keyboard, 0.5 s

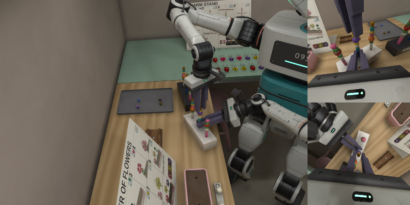R 129 702 755, 0 100 0, -85 0 -52, 21. L 131 799 755, -87 48 10, 12 0 99, 11. Base. Camera 864, -6 66 75, 100 9 0

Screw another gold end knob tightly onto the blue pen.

R> q35 L> x6
